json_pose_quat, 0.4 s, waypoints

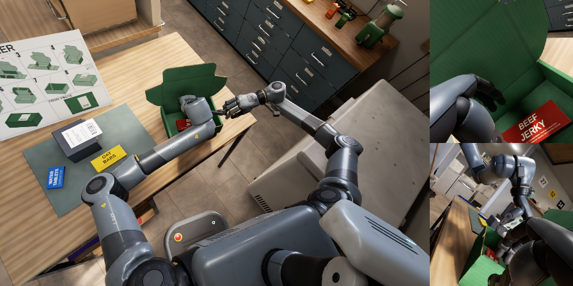R 544 -217 899, 3 54 -84, 5 84 54, 26, tips 17 25 123, 25 68 124, 6 68 125, -14 68 121. L 588 -45 911, 0 -1 -100, -100 8 0, 64, tips 17 -6 124, 27 -87 124, 6 -87 125, -16 -87 121. Base. Camera 172 162 1645, 32 -32 -89, -35 -91 20
{"right": {"position": [0.544, -0.217, 0.899], "rotation": [0.009, 0.026, 0.959, 0.282], "gripper": 0.026, "thumb": [0.017, 0.025, 0.123], "index": [0.025, 0.068, 0.124], "middle": [0.006, 0.068, 0.125], "ring": [-0.014, 0.068, 0.121]}, "left": {"position": [0.588, -0.045, 0.911], "rotation": [0.004, 0.677, -0.736, 0.002], "gripper": 0.064, "thumb": [0.017, -0.006, 0.124], "index": [0.027, -0.087, 0.124], "middle": [0.006, -0.087, 0.125], "ring": [-0.016, -0.087, 0.121]}, "base": [0.000, 0.000, 0.000]}

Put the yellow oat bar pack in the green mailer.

{"right": {"position": [0.545, -0.217, 0.899], "rotation": [0.009, 0.027, 0.959, 0.281], "ring": [-0.015, 0.069, 0.121]}, "left": {"position": [0.593, 0.120, 0.931], "rotation": [-0.008, 0.705, -0.709, -0.013], "gripper": 0.069, "thumb": [0.017, -0.004, 0.124], "index": [0.027, -0.090, 0.124], "middle": [0.006, -0.090, 0.124], "ring": [-0.016, -0.091, 0.121]}, "base": [0.000, 0.000, 0.001]}
